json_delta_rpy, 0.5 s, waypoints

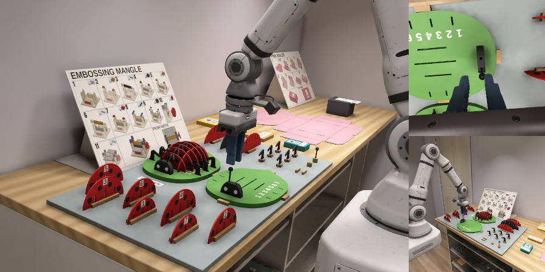R 453 -11 116, -1 -1 -100, -1 100 -1, 22. Base. Camera -6 884 459, 50 -82 -28, -83 -54 10

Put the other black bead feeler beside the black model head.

{"arm": {"position": {"x": -26.4, "y": -176.2, "z": 16.9}, "rotation": {"roll": 0.0, "pitch": 0.1, "yaw": 0.0}, "grip": 0.34}, "base": {"forward": -0.1, "left": 0.0, "turn_left": 0.0}}
